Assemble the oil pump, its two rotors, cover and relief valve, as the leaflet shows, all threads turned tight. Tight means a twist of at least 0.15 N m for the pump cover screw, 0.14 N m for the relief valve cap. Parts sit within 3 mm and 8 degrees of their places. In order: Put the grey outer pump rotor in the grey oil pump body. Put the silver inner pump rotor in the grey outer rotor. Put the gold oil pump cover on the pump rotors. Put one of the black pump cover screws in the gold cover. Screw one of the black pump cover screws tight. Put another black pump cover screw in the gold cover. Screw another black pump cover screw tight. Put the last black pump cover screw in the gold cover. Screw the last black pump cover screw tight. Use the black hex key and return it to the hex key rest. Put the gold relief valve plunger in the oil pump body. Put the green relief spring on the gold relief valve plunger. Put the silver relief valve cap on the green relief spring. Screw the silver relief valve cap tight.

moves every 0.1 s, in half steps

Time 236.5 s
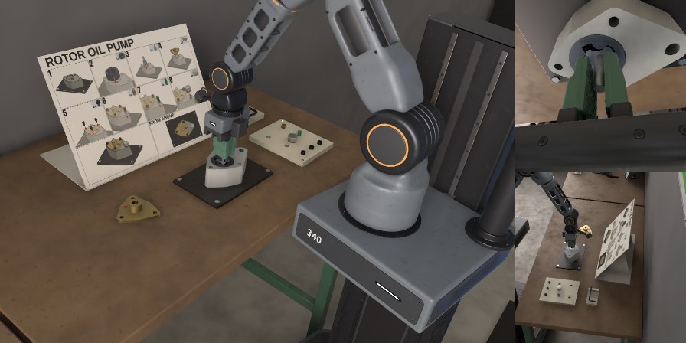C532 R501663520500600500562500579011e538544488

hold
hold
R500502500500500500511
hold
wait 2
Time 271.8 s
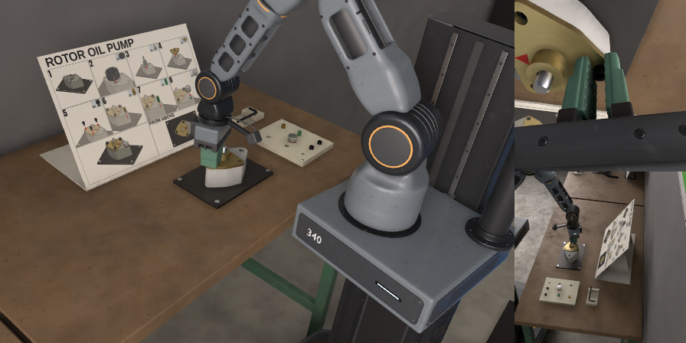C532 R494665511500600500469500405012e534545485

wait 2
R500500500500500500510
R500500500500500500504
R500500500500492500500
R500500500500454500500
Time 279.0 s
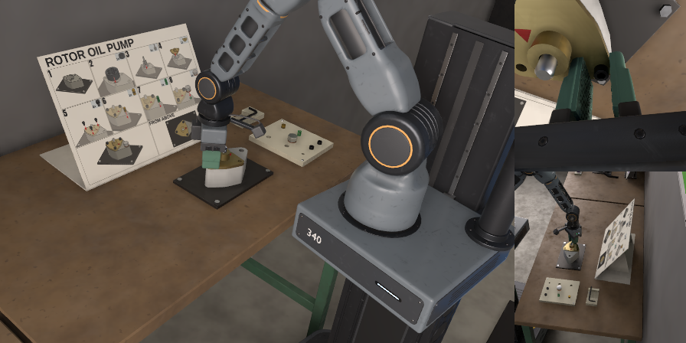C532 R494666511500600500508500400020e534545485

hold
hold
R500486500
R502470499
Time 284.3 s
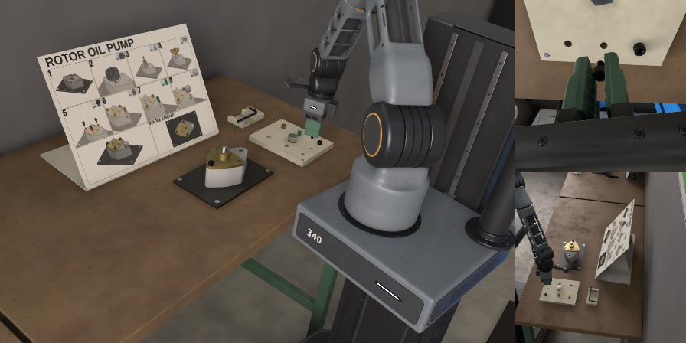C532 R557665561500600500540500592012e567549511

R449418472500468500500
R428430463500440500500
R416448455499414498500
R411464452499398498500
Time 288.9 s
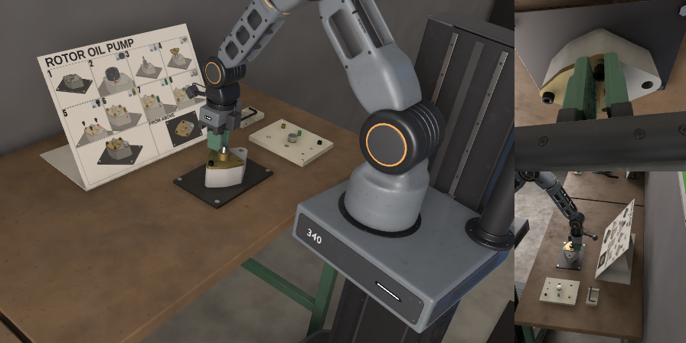C532 R497664529500600500561500579012e536548493

R500502500498608501500
R500502500498606501500
R500502500498606501500
R500502500498606501500
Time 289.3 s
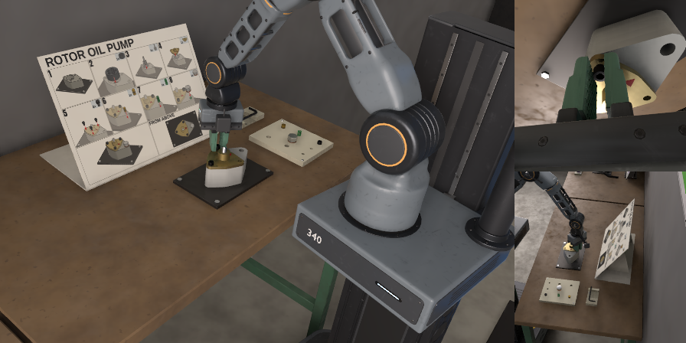C532 R497665529500600500599500512012e536548493

R500502500500608500500
R500502500500606500500
R500502500498606501500
R500502500498608501500
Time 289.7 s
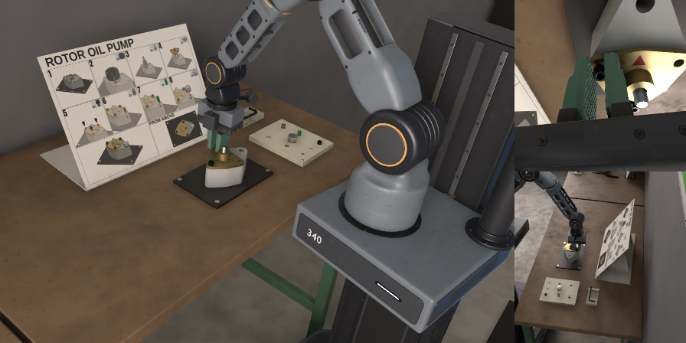C532 R497665529500600501584500446012e536548493

R500502500498606501500
R500502500500606500500
R500500500500608500500
R500500500498608501500
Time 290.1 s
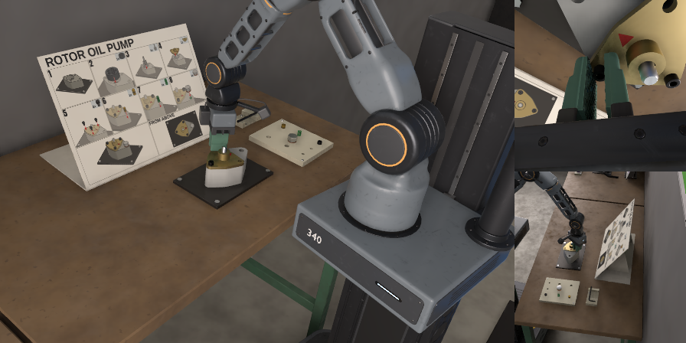C532 R497665529500600500512500401012e536548493

R500500500498608501500
R500500500500598500500
R500500500500562500500
hold
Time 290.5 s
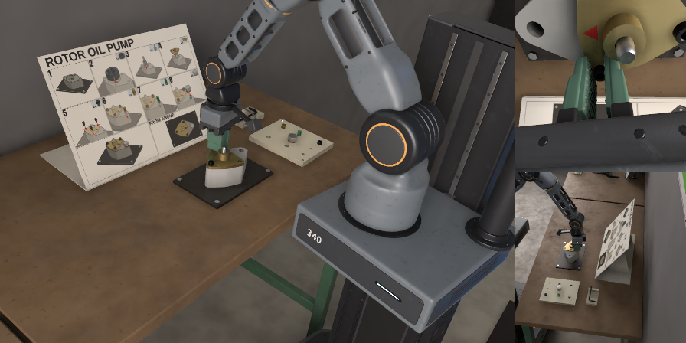C532 R497665528500600500449500414012e536548493

R500500500500504500500
hold
hold
R500500500500500500510
R500500500500500500504
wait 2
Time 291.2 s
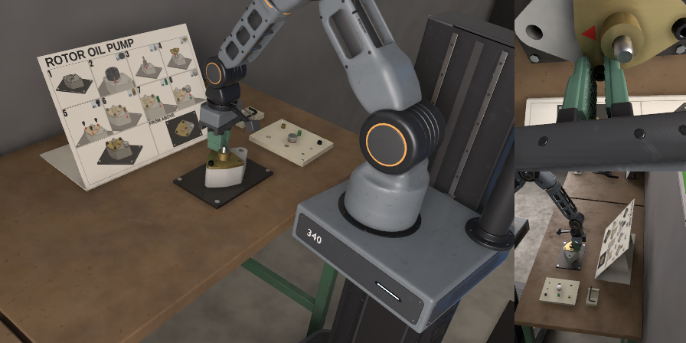C532 R497665528500600500447500415013e536548493

hold
hold
R500500500500492500500
R498500501500454500500
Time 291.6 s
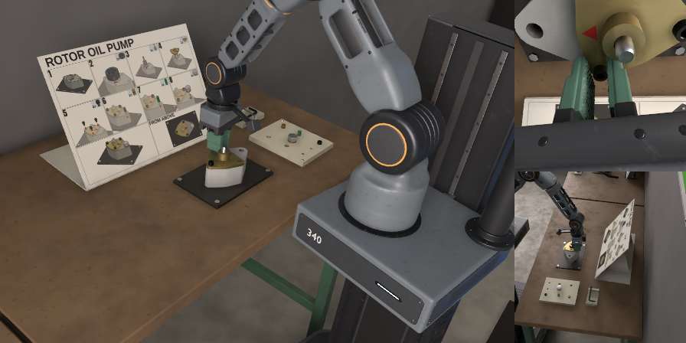C532 R497665529500600500452500412016e536548493

R497500500500412500500
R499500498500390500500
R500500500502386499500
R503500500502386499500
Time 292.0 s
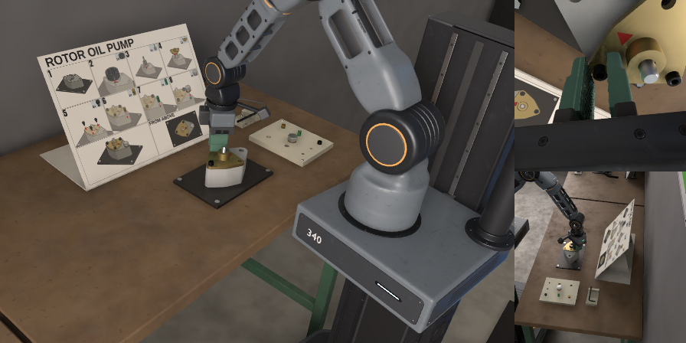C532 R497665528500600500519500402016e536548493

R501500502500386500500
R501500502500388500500
R503500503500386500500
R500500503502386499500
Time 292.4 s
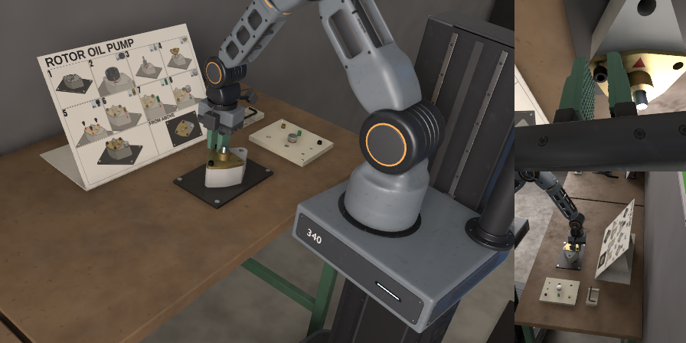C532 R497665529500600500591500458016e536548493

R497500503502386499500
R497500500500386500500
R498498501500386500500
R498498501500386500500
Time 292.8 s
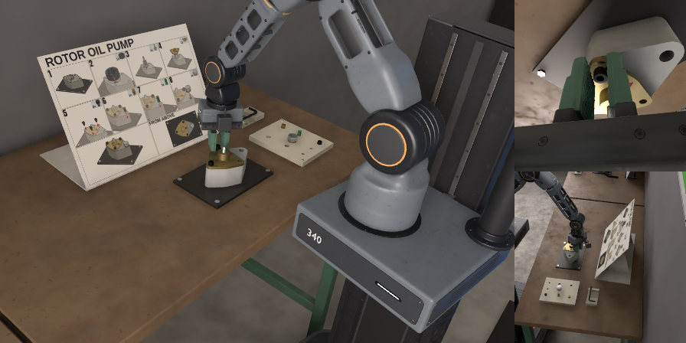C532 R497665529500600500592500539016e536548493

R497500500500386500500
R497500497500386500500
R499500496503386500500
R502500496503386500500
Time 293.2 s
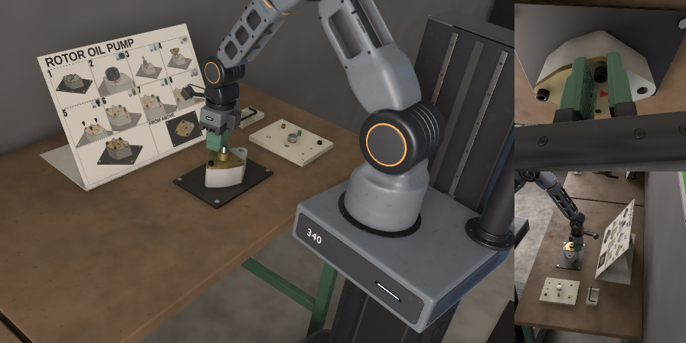C532 R497665529500600500532500595016e536548493

R502500499500386500500
R503500500500388500500
R503500500502386499500
R503500500502386499500
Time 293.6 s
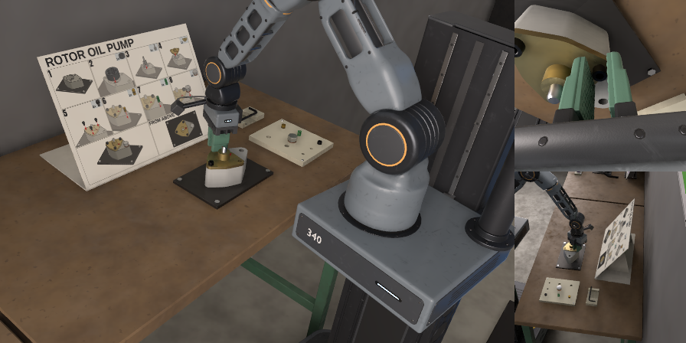C532 R497665529500600500452500588016e536548493

R501500502500386500500
R501500502500386500500
R500500503502386499500
R498500501502386499500
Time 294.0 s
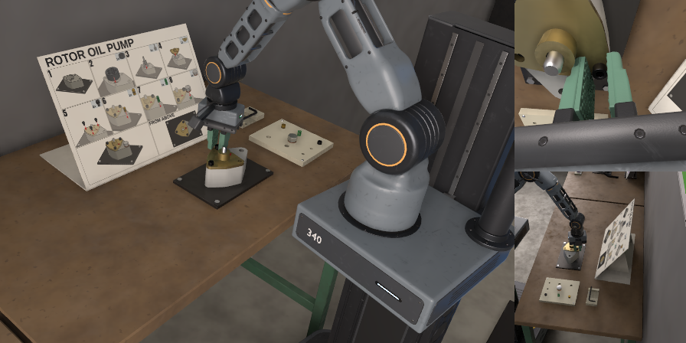C532 R497665529500600500403500522016e536548493

R499500498500386500500
R500500497500386500500
R500500497501394502484
R499500498501434502500
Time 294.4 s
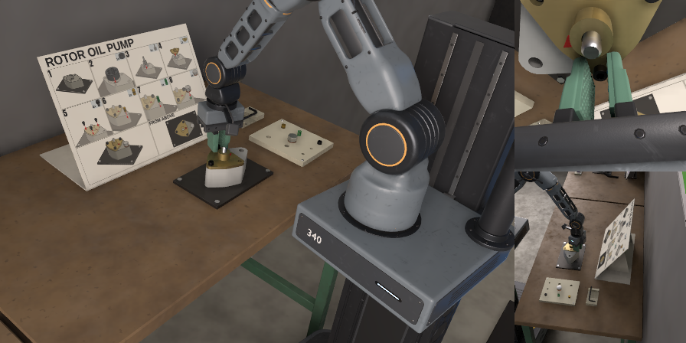C532 R497665529500600500415500448016e536548493

R500500500500482500500
R500500500499542498500
R500500500500588500500
R500500500500610500500
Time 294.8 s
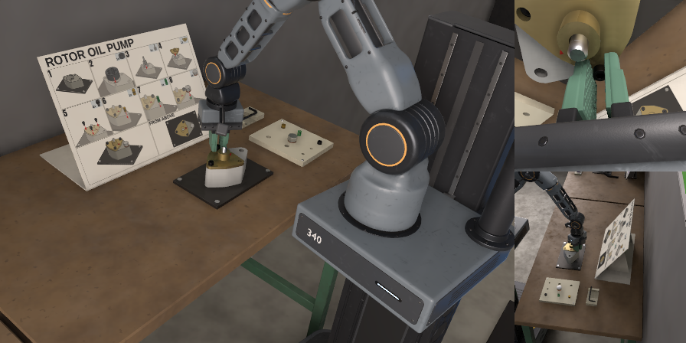C532 R497665529500600500401500483012e536548493

R500500500498614501500
R500500500498614501500
R500500500500614500500
R500500500500614500500
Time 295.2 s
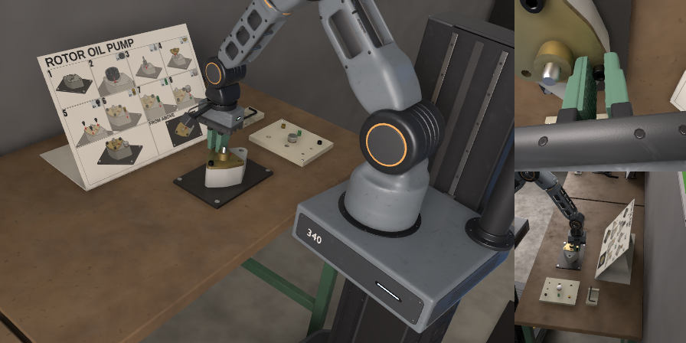C532 R497665529500600500422500562012e536548493

R499500498498614501500
R499500498498614501500
R500500500498614501500
R500500500498614501500
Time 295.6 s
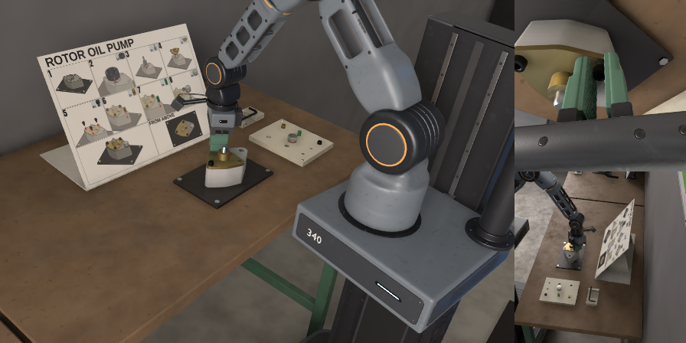C532 R497665529500600500483500599012e536548493

R500500500498614501500
R498500501497612500500
R498500501497612500500
R498500501500614500500
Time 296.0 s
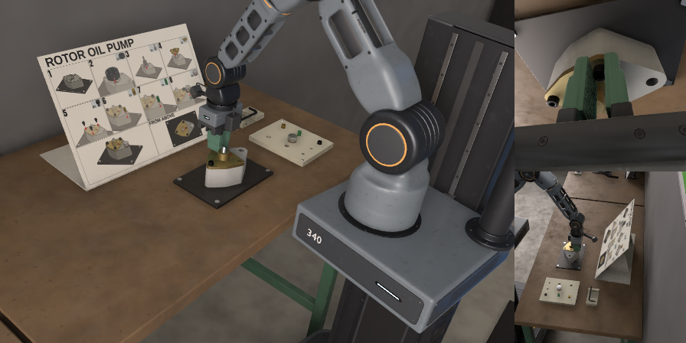C532 R497665528500600500570500572012e536548493

R498500501500614500500
R498500501500614500500
R498500501500614500500
R498500501501614502500
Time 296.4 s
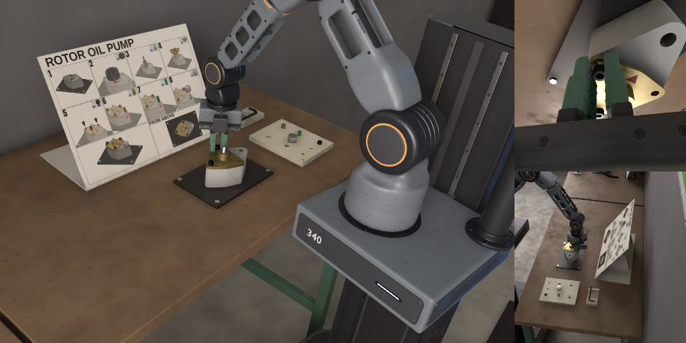C532 R497665528500600500600500495012e536548493

R500500500501614502500
R500500500498614501500
R500500500498614501500
R500500500500614500500
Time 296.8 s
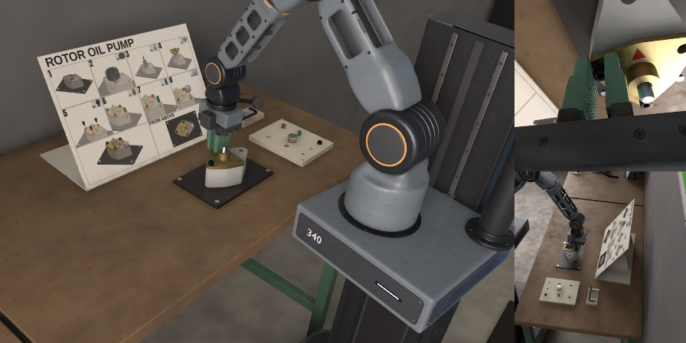C532 R497665528500600500563500423012e536548493

R501500502500612500500
R501500502500612500500
R500500500500614500500
R500500500500616500500
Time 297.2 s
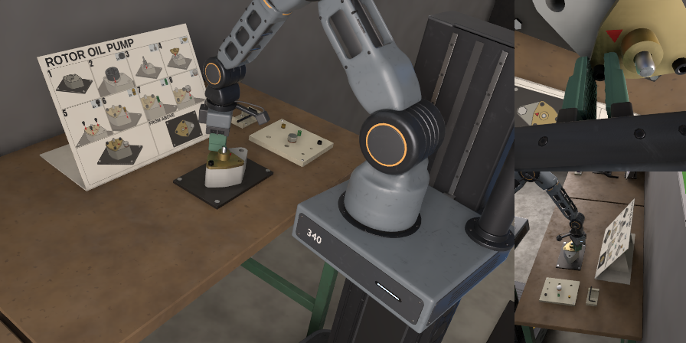C532 R497665529500600500485500401012e536548493

R500500500498606501500
R500500500498566501500
R500500500500526500500
hold
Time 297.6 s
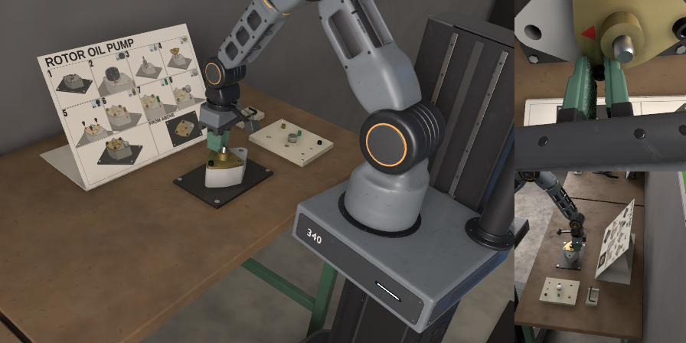C532 R497665529500600500447500415012e536548493

hold
R500500500500500500510
R500500500500500500504
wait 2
R500500500500492500500
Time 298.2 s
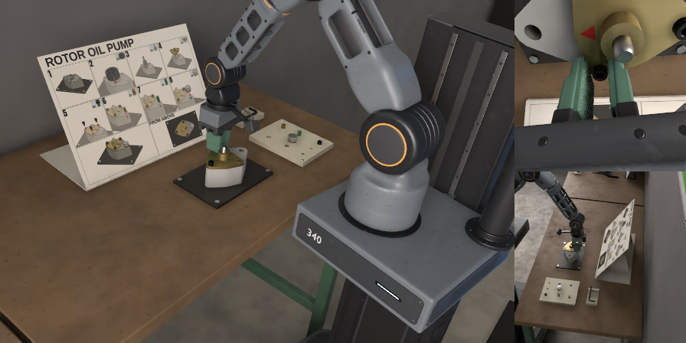C532 R497665529500600500447500415018e536548493

R500500500500454500500
R500500500500412500500
R500500500502390499500
R500500500502386499500
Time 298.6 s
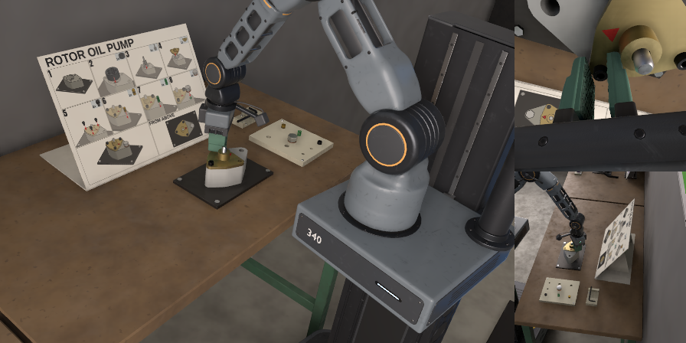C532 R497665529500600500499500400016e536548493

R500500500500386500500
R503498500500386500500
R501498502500386500500
R501500502500388500500
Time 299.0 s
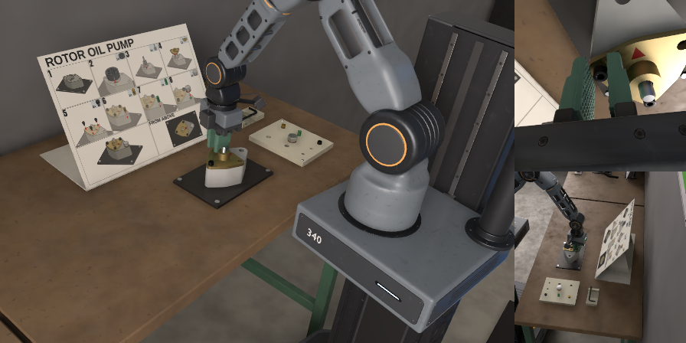C532 R497665529500600500573500432016e536548493

R500502503500388500500
R500500503500386500500
R497498503502386499500
R496500501503386500500
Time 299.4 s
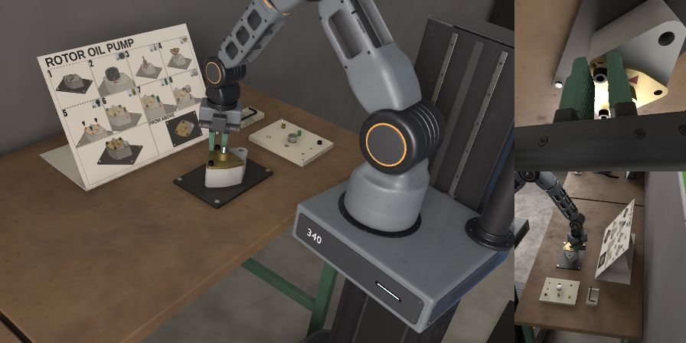C532 R497665529500600500600500509016e536549493

R496500498500386500500
R499500498500386500500
R499500498500386500500
R500500497500386500500
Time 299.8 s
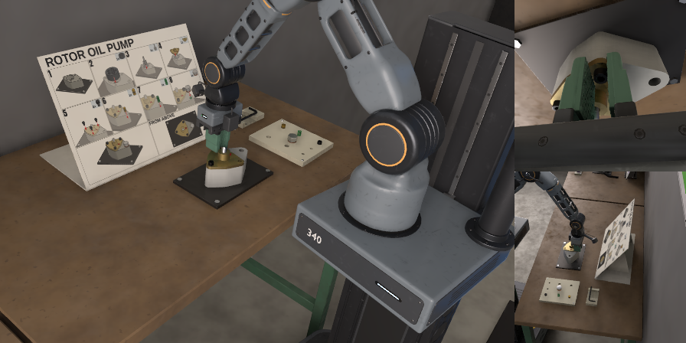C532 R496665529500600500568500573016e536549493

R500500497502386499500
R503500497503386500500
R503500497500386500500
R503500500500386500500
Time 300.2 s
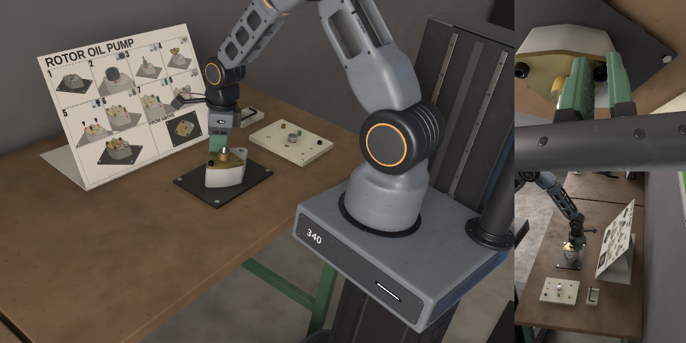C532 R497665528500600500491500600016e536548493

R501500502500388500500
R501500502502386499500
R501500502502386499500
R500500503500386500500
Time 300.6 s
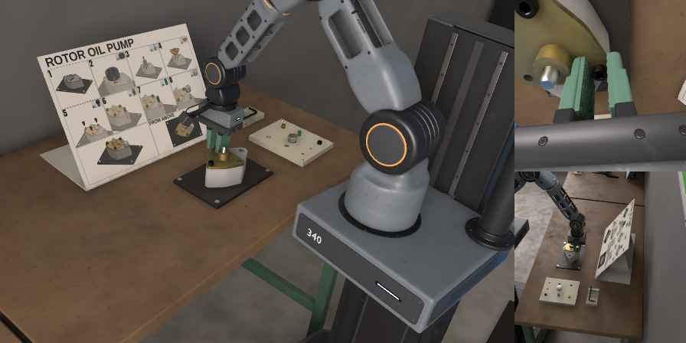C532 R497665529500600500420500560016e536549493

R498500501500386500500
R499500498501386502500
R500498497501386502500
R500498497502394499484
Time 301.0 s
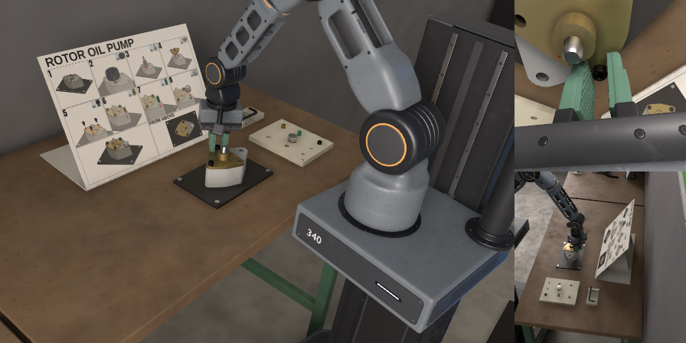C532 R497665529499600500404499471016e536548493

R502500499502432499500
R500502500500482500500
R500500500498544501500
R500500500498590501500
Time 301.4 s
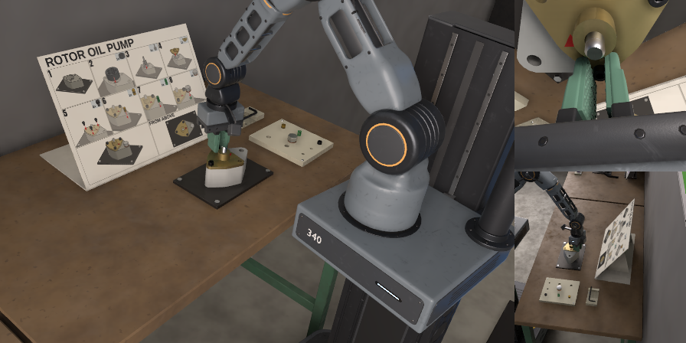C532 R497665529500600500414500448012e536548493

R500500500500610500500
R500500500500614500500
R500500500498614501500
R500500500498612501500
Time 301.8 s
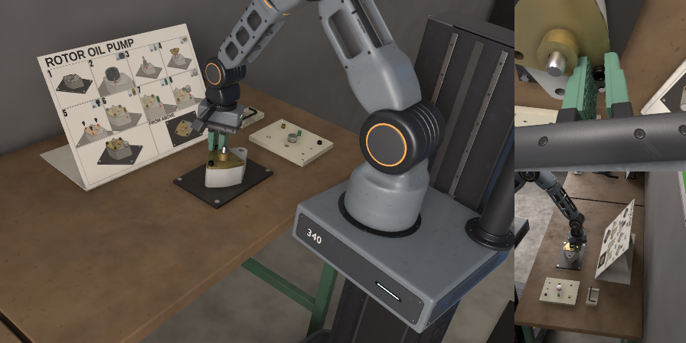C532 R497665529500600500406500535012e536548493

R500500500500614500500
R500500500500614500500
R500500500498614501500
R500500500498614501500
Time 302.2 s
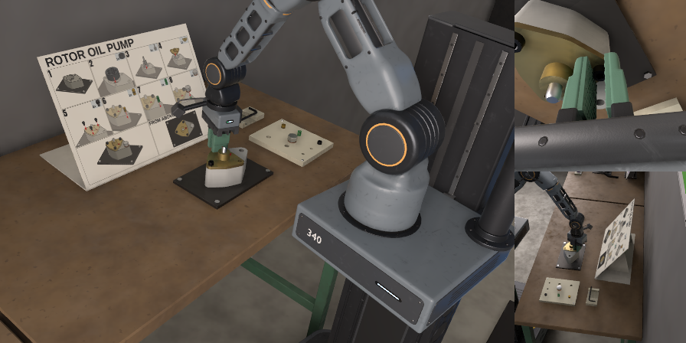C532 R497665529500600501453499588012e536548493

R500500500498616501500
R500500500497614500500
R500500500497614500500
R500500500500614500500
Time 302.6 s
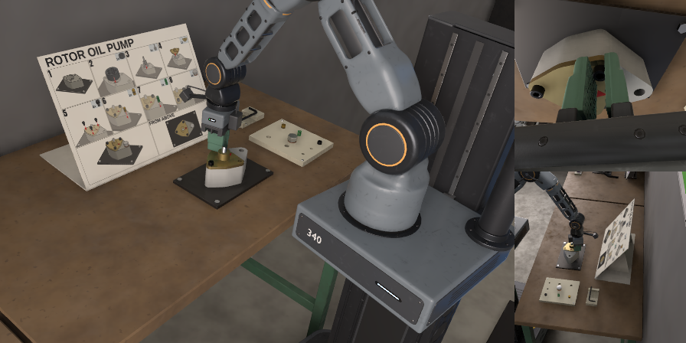C532 R497665528500600500545500589012e536548493

R500500500500614500500
R500500500498614501500
R500500500498614501500
R500500500500614500500
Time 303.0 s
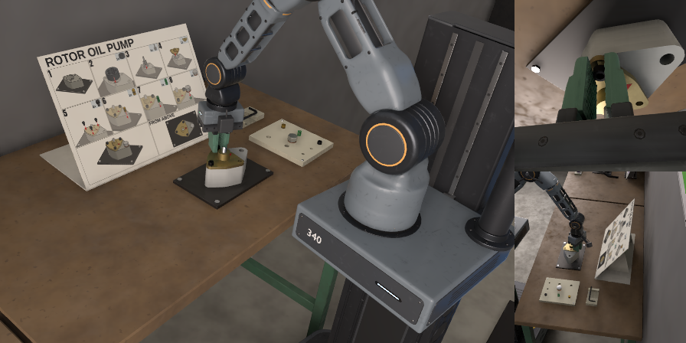C532 R497665528500600500596500526012e536548493

R500500500500614500500
R500500500498614501500
R500500500498614501500
R500500500498614501500
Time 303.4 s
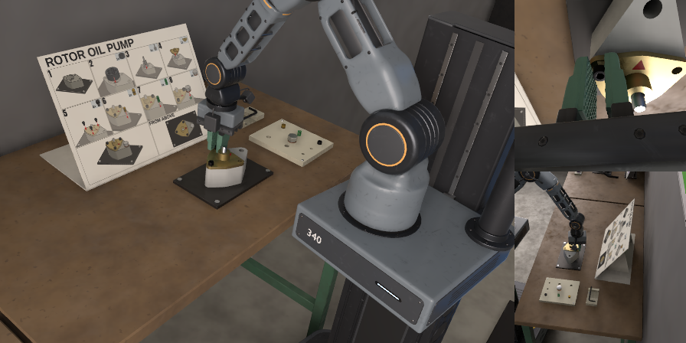C532 R497665528500600500584500446012e536548493

R500500500500614500500
R500500500500614500500
R500500500500612500500
R500500500498614501500
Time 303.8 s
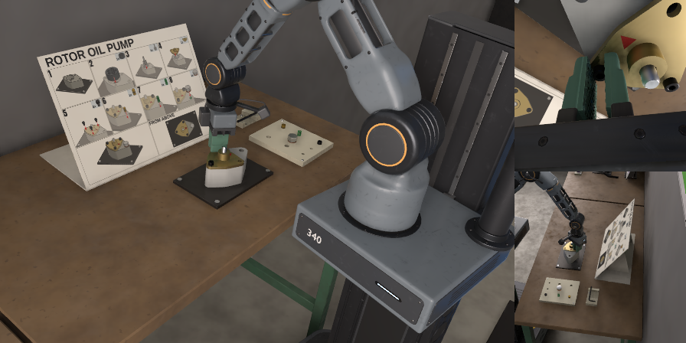C532 R497665529500600500517500401012e536548493

R500500500498614501500
R500500500500606500500
R500500500500568500500
R500500500500526500500
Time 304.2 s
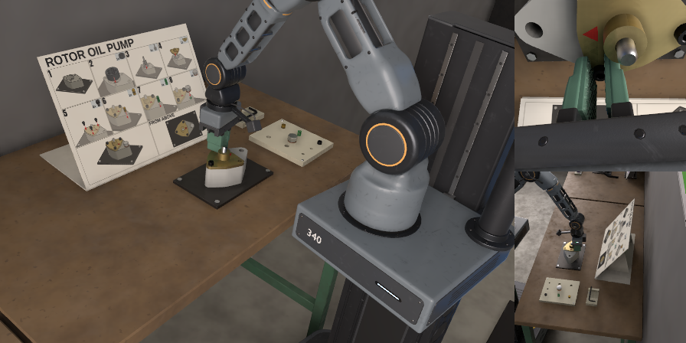C532 R497665529500600500449500414012e536548493

hold
hold
R500500500500500500510
R500500500500500500504
R500500500500492500500
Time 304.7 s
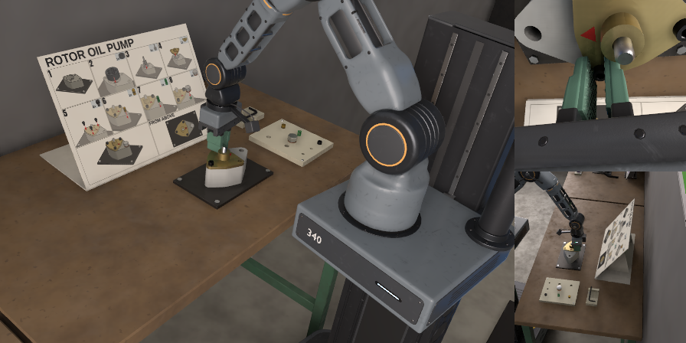C532 R497665529500600500448500415016e536548493

R500500500500452500500
R500500500500412500500
R502500499500390497500
R508500501500384497500
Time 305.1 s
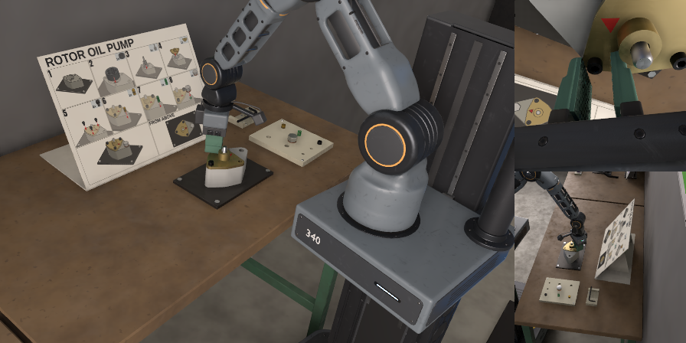C532 R495665528499600500497500400022e535549493

R517500504500384497500
R505500503500384500500
R498500501500386500500
R500500503500386500500
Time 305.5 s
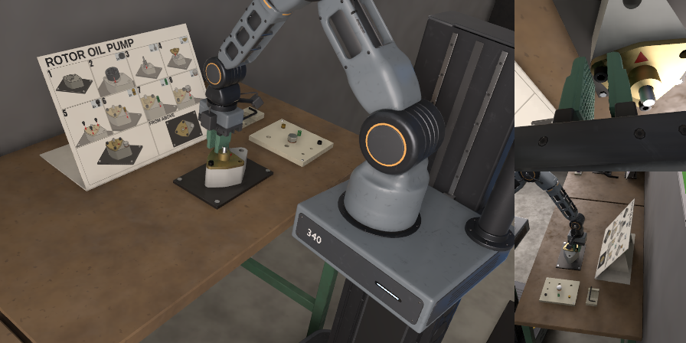C532 R497665529500600500580500439016e536549493

R500500503501386502500
R498500501501386502500
R497500500502386499500
R497500500502386499500
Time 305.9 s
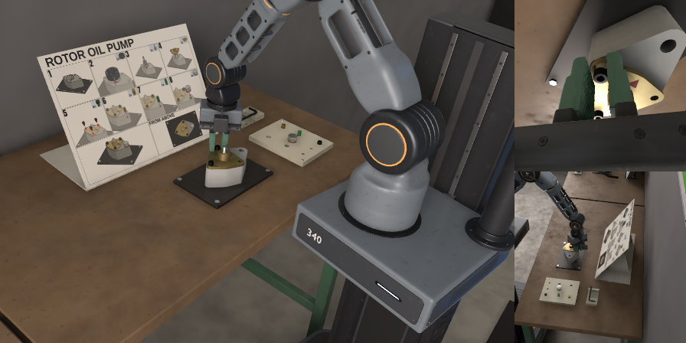C532 R497665529500600500598500519016e536549493

R497500500502386499500
R499500498500386500500
R499500498500386500500
R500500497500386500500
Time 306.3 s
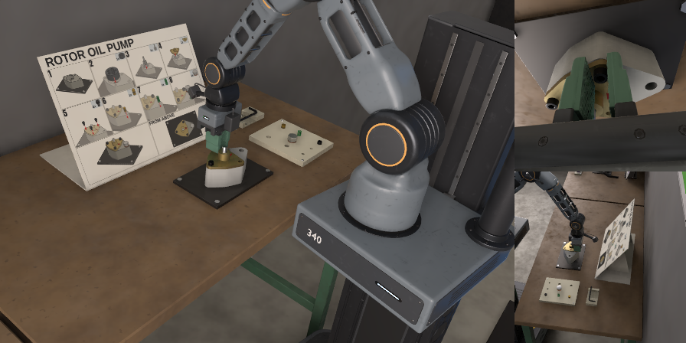C532 R497665529500600500551500586016e536549493

R500500497502386499500
R500500497502386499500
R502500499500386500500
R503500500500386500500
